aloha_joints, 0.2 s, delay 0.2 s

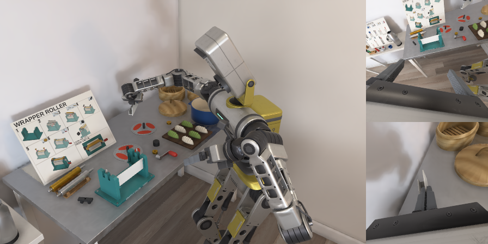R joints 57 81 -63 81 -136 102 114, 329 -678 957, -31 -66 -69, -89 45 -4, 2. L joints 22 63 33 137 -67 93 -26, 309 240 1173, 49 -63 -60, -87 -30 -40, 110. Torso joints 410. Base. Camera 636 972 1794, -30 -81 -51, -94 35 -1
[0.381, 1.104, 0.574, 2.383, -1.175, 1.626, -0.457, 1.00, 0.989, 1.420, -1.105, 1.412, -2.381, 1.776, 1.998, 0.02, 0.410, 0.000, 0.000, 0.000]

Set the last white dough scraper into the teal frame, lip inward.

[0.381, 1.104, 0.574, 2.383, -1.175, 1.626, -0.457, 1.00, 0.993, 1.496, -1.092, 1.678, -2.411, 1.741, 1.908, 0.00, 0.410, 0.000, 0.000, 0.000]
